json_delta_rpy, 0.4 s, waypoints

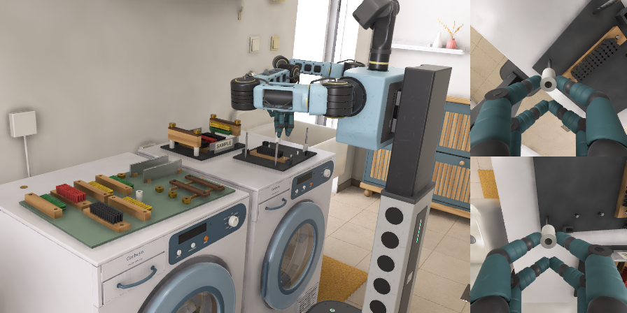R 553 -210 991, 0 0 -100, -1 100 0, 13, tips 19 -14 130, 19 15 131, -19 7 127, -19 -5 127. L 369 23 990, -2 2 -100, 72 -69 -2, 13, tips 18 14 130, 19 -15 131, -19 -5 128, -19 6 128. Base. Camera -502 1454 1420, 58 -76 -30, -78 -62 6

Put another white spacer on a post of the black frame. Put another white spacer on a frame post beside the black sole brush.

{"right": {"position": {"x": 0.0, "y": 0.2, "z": -16.3}, "grip": 0.00, "thumb": {"thumb_x": 0.0, "thumb_y": 13.3, "thumb_z": -5.5}, "index": {"index_x": 0.0, "index_y": -21.8, "index_z": -10.0}, "middle": {"middle_x": 0.0, "middle_y": -11.1, "middle_z": -5.8}, "ring": {"ring_x": 0.0, "ring_y": 10.5, "ring_z": -6.0}}, "left": {"position": {"x": -0.1, "y": -0.5, "z": -16.0}, "rotation": {"roll": -0.1, "pitch": 0.0, "yaw": 0.0}, "grip": 0.00, "thumb": {"thumb_x": 0.1, "thumb_y": -13.9, "thumb_z": -5.7}, "index": {"index_x": 0.0, "index_y": 22.2, "index_z": -10.4}, "middle": {"middle_x": 0.0, "middle_y": 12.8, "middle_z": -6.8}, "ring": {"ring_x": 0.0, "ring_y": -12.8, "ring_z": -6.8}}, "base": {"forward": 0.0, "left": 0.3, "turn_left": 0.0}}
